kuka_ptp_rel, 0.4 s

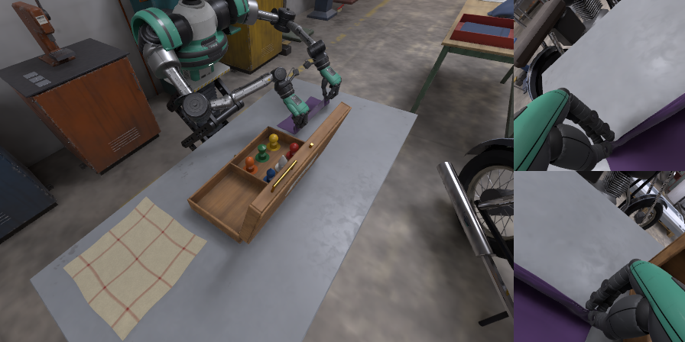R joints 58 16 -62 91 19 -86 62, 558 8 47, -1 0 -100, 100 -5 -1, 0, tips 15 39 125, 24 50 126, 6 52 125, -10 43 56, -22 42 51. L joints 61 59 -65 100 48 -58 42, 572 260 47, -1 0 -100, -100 5 1, 0, tips 15 -36 125, 25 -47 125, 6 -49 125, -10 -43 56, -22 -42 51. Torso joints 242. Base. Camera 923 -733 681, -42 51 -75, 80 59 -5

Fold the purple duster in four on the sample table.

R: PTP_REL {A1 -0.17, A2 -2.45, A3 -0.44, A4 -8.89, A5 -0.99, A6 6.63, A7 -1.55}
L: PTP_REL {A1 -0.55, A2 -5.81, A3 -0.84, A4 -9.25, A5 -1.24, A6 3.56, A7 -2.75}
